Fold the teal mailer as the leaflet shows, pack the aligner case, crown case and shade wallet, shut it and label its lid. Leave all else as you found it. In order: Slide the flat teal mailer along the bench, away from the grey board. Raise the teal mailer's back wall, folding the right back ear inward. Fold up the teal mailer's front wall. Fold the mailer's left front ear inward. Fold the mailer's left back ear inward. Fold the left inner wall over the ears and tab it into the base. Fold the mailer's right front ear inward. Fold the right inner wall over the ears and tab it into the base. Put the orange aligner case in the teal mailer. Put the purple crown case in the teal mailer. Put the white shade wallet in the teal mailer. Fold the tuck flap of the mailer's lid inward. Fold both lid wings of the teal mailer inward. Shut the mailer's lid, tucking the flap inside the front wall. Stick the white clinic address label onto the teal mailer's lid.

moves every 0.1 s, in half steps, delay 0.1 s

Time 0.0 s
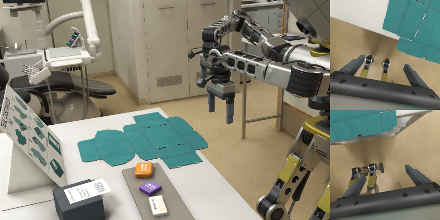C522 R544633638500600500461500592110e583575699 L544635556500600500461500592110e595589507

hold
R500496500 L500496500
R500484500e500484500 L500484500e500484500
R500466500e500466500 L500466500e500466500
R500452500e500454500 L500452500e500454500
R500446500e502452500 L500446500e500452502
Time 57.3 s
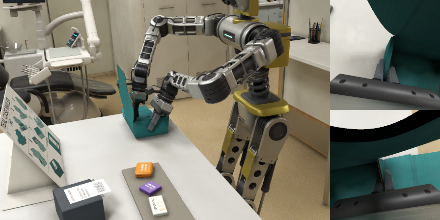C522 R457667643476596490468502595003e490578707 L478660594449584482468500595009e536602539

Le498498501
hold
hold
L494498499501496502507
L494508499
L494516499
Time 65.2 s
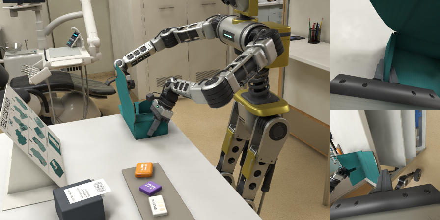C522 R450666683522571433478571567000e502597731 L477665594447584488467492594009e539605537

R509480471506500501500
R507460479507500504500 L500510498498500500500
R509442471495498505500 L500510500494500499500
R514438460479498503512 L500510500490498498500
R516450448468498505500 L500510500490498498500
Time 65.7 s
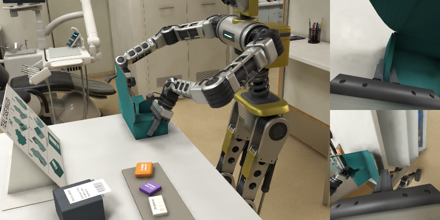C522 R452659675521572434476569568000e504593735 L477665593447584487467494594009e539605538

R516470440464498506535 L500510500492498498500
R513488429463496508500
R510498422469496511531e504552484
R512502425484498517500 Le498498501
R514500433501502521506
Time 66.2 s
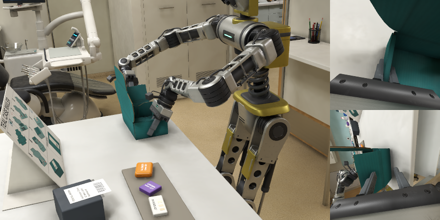C522 R456651659519550416469584544064e506600736 L477665594449584482466500594009e537605540

R512496443515506524500
R509496453523510526493
R505496460527512525500
R504498464530512522500
R504502464530514522500
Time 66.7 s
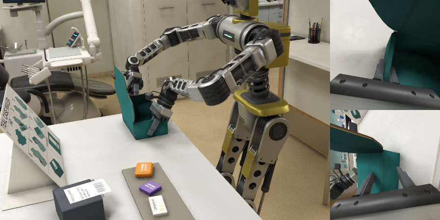C522 R459650644499565424454567558063e505593737 L477665593449584482466499594009e536604540

R503508470530514522500
R501514480530516520500
R498522491530518520495
R496526499530518522500
R495526503530518522494
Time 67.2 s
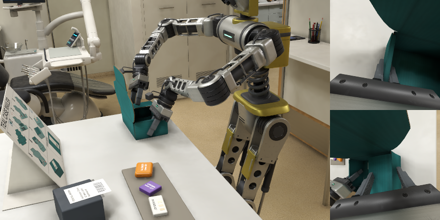C522 R460652638478579443453542577058e499583731 L477665593449584482466500594009e536604540

R493524504528518521500
R494526507528518521491e481506458
R493526513528520519500
R493524513525518516490 L500508502500502502500
R491518519520514511486
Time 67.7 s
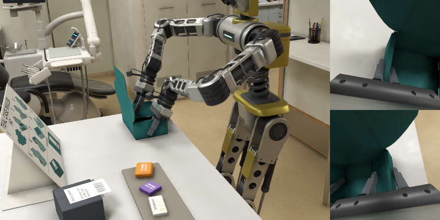C522 R459658639455584470461512591044e495584721 L477665593449584482466500594009e536604540

R492512523513510505481
R493504519508506502500
R495498511
R494498509
hold
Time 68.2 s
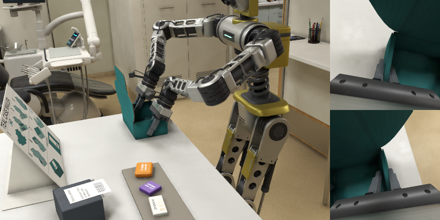C522 R458659642449584481467502595021e494585718 L477665594449584482467499594009e536604540

R494500507504502501490
hold
R494502507
hold
hold
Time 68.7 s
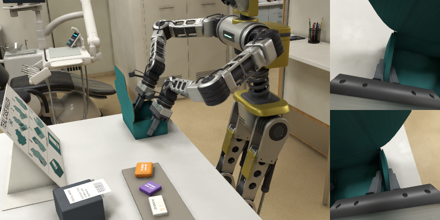C522 R458659642449584480467502595020e494584719 L477665594449584483467499594009e536604540

R494508507506502501506
R494512507506502501490
R494506507506502501490
R494498507
hold
hold
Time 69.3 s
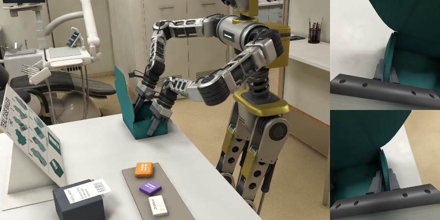C522 R458659642449584480467503595019e494585719 L477665594449584482466499594009e536604540

hold
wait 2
R495490505
R495478505504502499515
R498476501499498498500
R503480495491492494519
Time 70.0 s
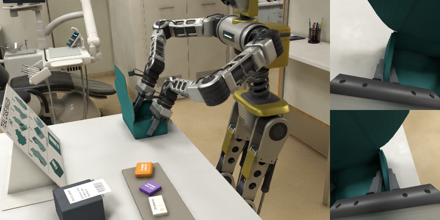C522 R458657643449584481468502595032e494583719 L477665594448584484467498594009e536604540

R506490491482486488500
R511496488475482484503e515496532
R511498486473482483500
R512496486473484483500
R513494489472490487500
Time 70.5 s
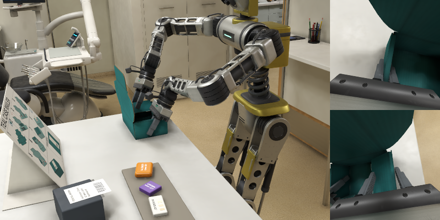C522 R460654640462584461458522588055e497582727 L477665594449584482466500594009e536604540

R515494495471500493506
R520496501473512502500
R522496503474522506505
R521494505474526506500
R519494507473528508505
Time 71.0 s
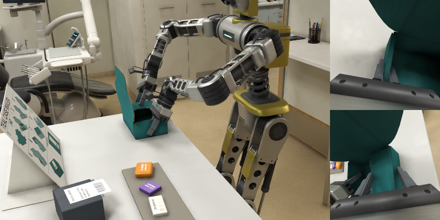C522 R464652640462573443462544581066e504588736 L477665594449584482467500594009e536604540

R518496504473526510500
R512500503474526512505
R506504501477524517500
R502508499480524524505
R501510496481524526500
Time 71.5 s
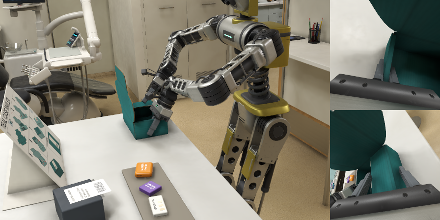C522 R468652641441553440475559577076e514604743 L477665594449584483467500594009e536604540

R499512496482522524504e525562483
R489510493486516515500
R478506489492508508500
R470504487
R470504487500500502500
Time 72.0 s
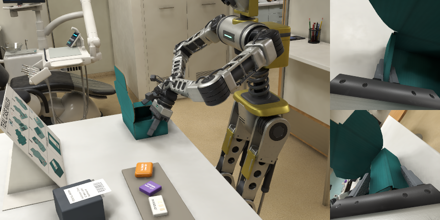C522 R466654640424534445476564573086e519617739 L477665593449584482466500594009e536604540

R476506490506498499500
R483512492515494495497
R493518494524490493500
R500522498531486491492
R503522503537488492500
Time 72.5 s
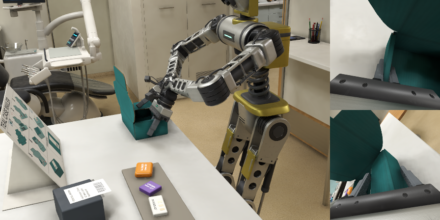C522 R461656638426541446474557578083e514615736 L477665593449584481466500594009e536604540

R505520505538492495490e467468482
R502518509537494499488e470472480
R500516510537494499490
R495512513538496497484
R489506512536498494477
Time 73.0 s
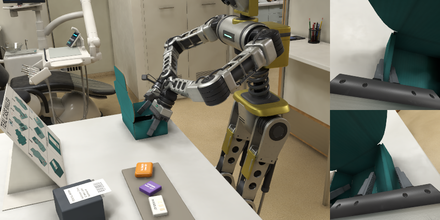C522 R462661640432560458469529591055e506608732 L477665593449584482466500594009e536604540

R482502508534498488500
R481498504531496481490
R481496510530498476489
R486494509524498475492
R490490508516500485500
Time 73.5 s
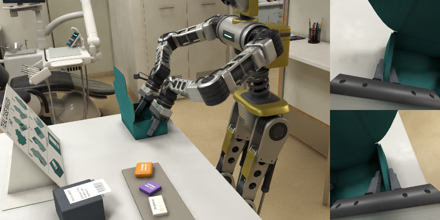C522 R459661642443579477468504595023e499600724 L477665594449584481465499594009e536604540

R492490506507502496500
R493492504
R493494502
hold
R493496502500502502491
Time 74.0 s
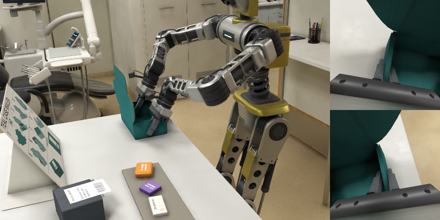C522 R459660643449584482468500595017e497597722 L476665594449584483465498594009e536605540

R493496502500502502491
R493496502501502502492
R496498499500502502495
R496498499500502502495
R496498499498502501495
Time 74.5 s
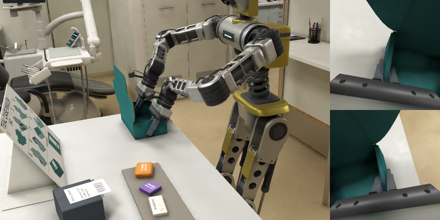C522 R458660643449584483467499594010e497597722 L476665594449584482465498594009e536604540

hold
hold
R497506497498504500507e499498498
R497516497e499504496
R496524499e501510496
R498528500e501512496
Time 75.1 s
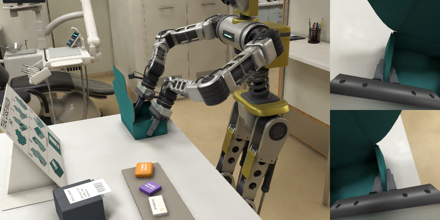C522 R458662643449584482467500594010e497597721 L476665593449584481465500594009e536604540

R498530501500504500507
R498536501500504500500
R498538501
R500538502
hold
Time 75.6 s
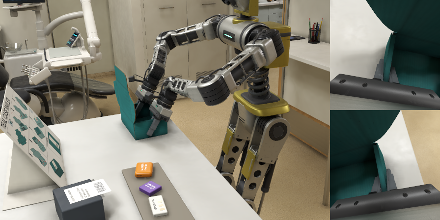C522 R458665643449584481467500594011e497599721 L477665593449584481465500594009e536604541

hold
hold
R500514502502504500522 L501502502500504502523
R500494502502504499500 L501490502500504500500
R500454502505500489500 L503450503505502489500
R500410500507496479500 L505412497509498480513
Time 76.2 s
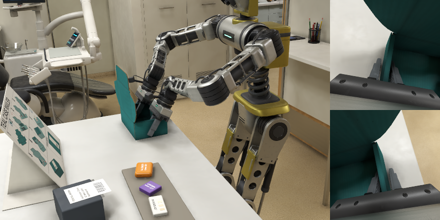C522 R458665643450585483467500594032e497599721 L477665593450585481466500594032e536604540

R501402506510488476500 L513406487510498476500
R501418513510482476500e494442507 L524426469507500479534e514452468
R497440520507474481500 L538454445505504487500e539462450
R496456524504468484500 L549478425502508492524
R497466530501464486500 L543494414501510494500
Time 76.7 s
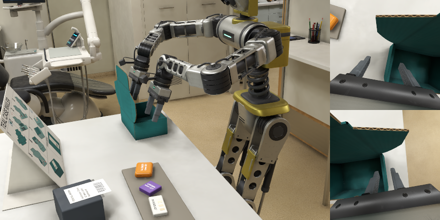C522 R458643645470594484455501589032e496585723 L482645587465593488466500594079e539592532

R494466532501462488500 L526500408501510494500
R494468534501462488500 L503506402501510494500
R494468532503462488500 L486510396501510494500
R493468529503462488500 L477514392501510494500
R492468527503464488500 L473514391499510494500
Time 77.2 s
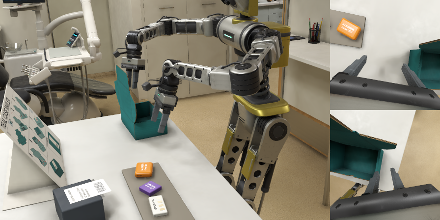C522 R457634654488597478428507569032e498581729 L487645562469595492475500597099e558590519

R489472520503464488500 L472514393499510494500
R487474513500462490500 L472514393501512494500e512494495
R483476504499462496500 L473516391501512494500e502494499
R482480498498462501500 L473512397501510496500e493498502
R480482491495462505500 L482508430500506498500
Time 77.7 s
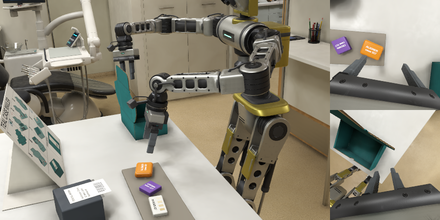C522 R453626658504597477409513540032e497579726 L479649532475597496485500599099e563589516

R479484487492462506500 L490504465499504498500
R475484484494462507500 L496502489
R474486481494462507500 L499500496
R475484477494462507500
R475486477494462507500
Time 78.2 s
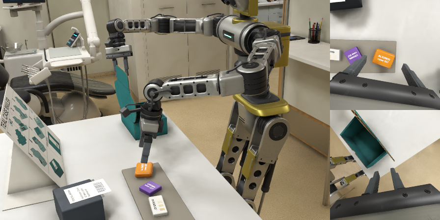C522 R447622655508596474401510505032e494578719 L477650522476597497488500599099e561589517

R475486477494462507500e486486456
R474486479495462505497
R476486482495466505500
R481490483495472505500
R490494491497484503500
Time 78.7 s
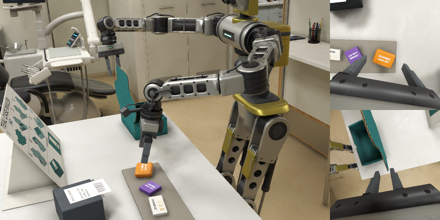C522 R441618649513595473404505471029e490576707 L477650522476597497488500599099e561588517

R497498497498494501500
hold
hold
R500500500
hold
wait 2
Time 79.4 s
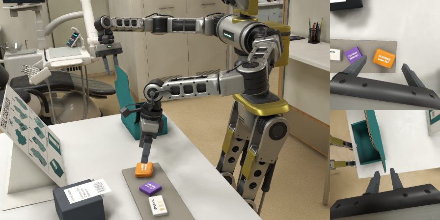C522 R439617648514595472407503464029e490576704 L477650522476597497488500599099e561589517

hold
R500498500 L502500500
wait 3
L498526500500512500500
L498550500500524500500
L500560500500520500500
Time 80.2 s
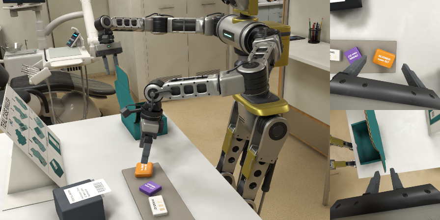C522 R439617648514595472407502464029e490576704 L477652522476597498491500600099e561589517

L500552500500510500500
L500542500
L498532500
L500518498
L500506500
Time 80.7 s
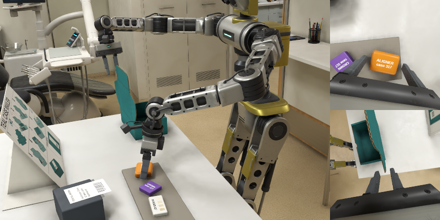C522 R439617648514595472407503464029e490576704 L477665522476597500501500600099e560594519

L500500500
L500500500500500502470
hold
hold
hold
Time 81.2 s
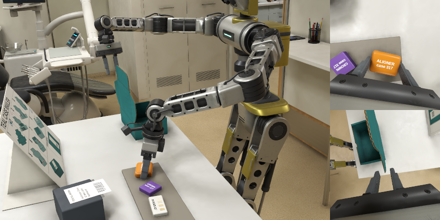C522 R439617648514595472407503464029e490576704 L477666522475597500501500600074e560595519

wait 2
L500466500
L501434504
L505422522500498500500
L512434546500496498500
L520454573500492498500
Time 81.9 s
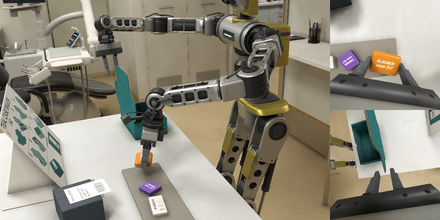C522 R439617648514595472407503464029e490576704 L477655524475597500500500600074e562591517

L524474596500490500500e499486498
L528486607500490500500
L527486609502490500500
L527486609502488499500
L528486607500488498500
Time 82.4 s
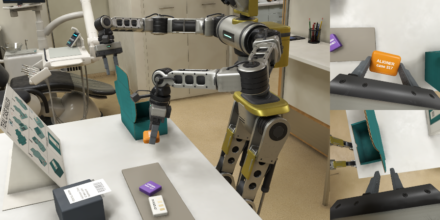C522 R439617648514595472407503464029e490576704 L484647548475597498492500600074e561588517

L521488608500490500500
L513490608502490500500e443500532
L503492608502490499500
L491494607500488500500
L476498607500488500500
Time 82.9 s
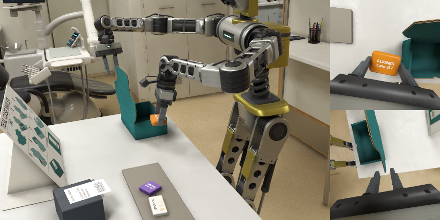C522 R439617648514595472407503464029e490576704 L488644577476597496482500598074e548589525

L468500608500490500500
L464502607502490500500
L464502607502490500500e435502591
L464500607500488500500e442500597
L465502605500490502500e449498603
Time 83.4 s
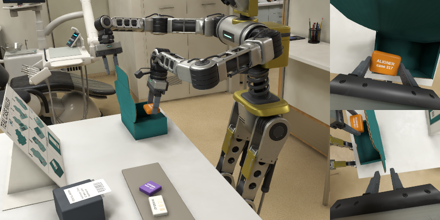C522 R439617648514595472407503464029e490576704 L480644606477597493472500596074e527592547

L467512595500490500500
L473524580502492500500
L484548550
L492570523
L497578505
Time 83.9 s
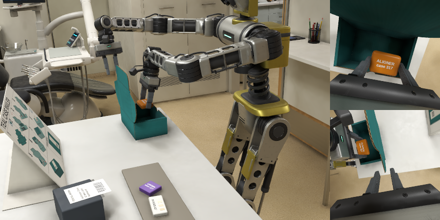C522 R439617648514595472407503464029e490576704 L473649629478597491464500593074e518594570

L500572500500500500500
L500558498
L500542500e505514505
L500522500
L500506500500500502510
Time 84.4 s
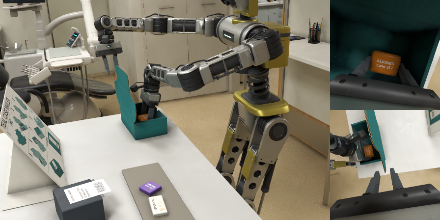C522 R439617648514595472407503464029e490576704 L472666630478597492464500593074e520603572

L500500500500500500508
hold
hold
hold
hold
L500476500
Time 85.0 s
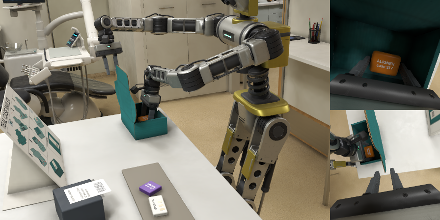C522 R439617648514595472407503464029e490576704 L472667630478597491464500593082e520603573

L500448500
L500418498
L501404494
L508414475500498500500e494454472
L517438453500496500497
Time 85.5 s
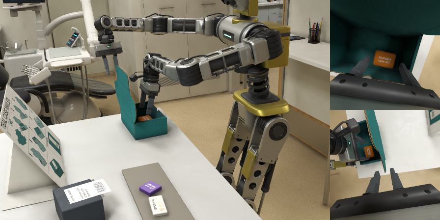C522 R439617648514595472407503464029e490576704 L472651629478597492464500593082e519596570

L527468422500492500500
L532490401500492500500
L536500391500490500500
L536502391498490500497e550496409
L538502392499492498500e558492413
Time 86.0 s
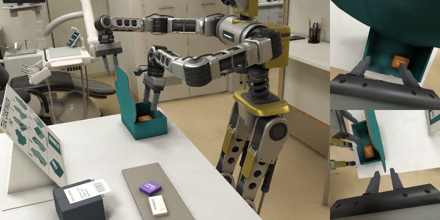C522 R439617648514595472407503464029e490576704 L480643608477597491458499591079e526592550

L536500393500492498500e565494417
L532502392500490500500e570492424
L526504391500490500500
L516504389498492500500
L508506389499492498497
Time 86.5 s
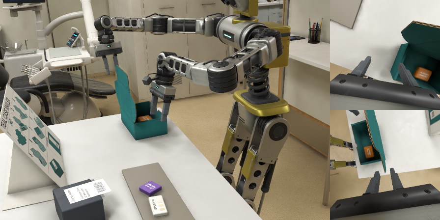C522 R439617648514595472407503464029e490576704 L488643579478597489451499587076e544590528

L498508388500490498497
L492510387500490500500
L490510387500492500500
L490510389500492500500
L488508388498490500500e532488485
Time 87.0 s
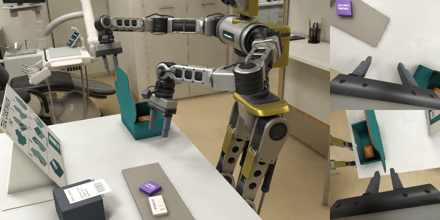C522 R439617648514595472407503464029e490576704 L488645549480597487444500583073e560589518

L488508386498490500500
L488508386500492502500
L488510388500492502500
L490510389500490500500
L489510390500490500500
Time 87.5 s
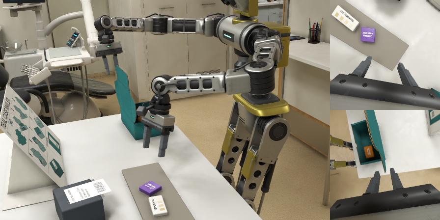C522 R439617648514595472407503464029e490576704 L485648518481597485437499578073e566588515

L490508405498492500500
L493506426498494500500
L496504458
hold
hold
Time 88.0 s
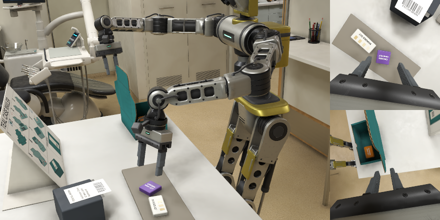C522 R439617648514595472407503464029e490576704 L483650496483597484432500574073e563589516

hold
L496526499500494500500
L494550501500488500494
L496550501500490500500e488512507
L498536501
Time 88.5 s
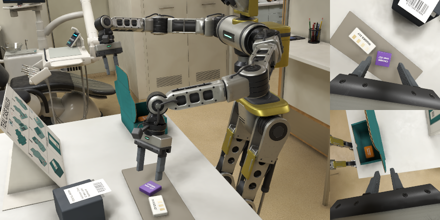C522 R439617648514595472407503464029e490576704 L482655496483597483429500571072e562591517

L500528500500498502500
L500528500
L500526500
L500524500
L503514497
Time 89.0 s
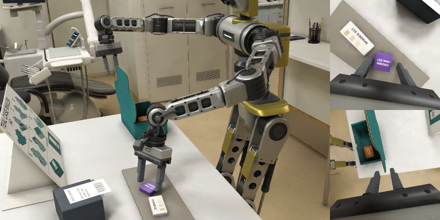C522 R439617648514595472407503464029e490576704 L482664496483597483428500569067e560594518

L505504495
hold
hold
L500500500500500500477
hold
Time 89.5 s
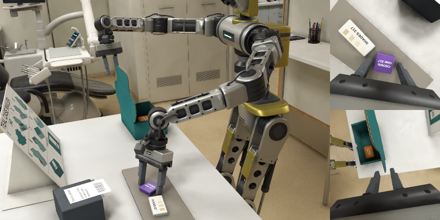C522 R439617648514595472407503464029e490576704 L483665495483597483428500569067e561595518

hold
hold
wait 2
L500468500
L501434504
L503424521500502500500
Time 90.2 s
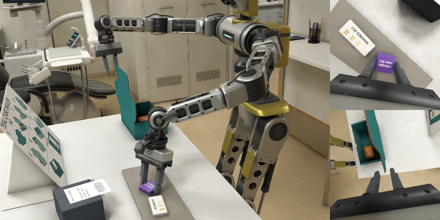C522 R439617648514595472407503464029e490576704 L483663495483597483428500569049e561594518

L505436547500504498500
L506458578500508498500
L509478601500510500500e510486494
L512488612500510500500
L512490614500510500500
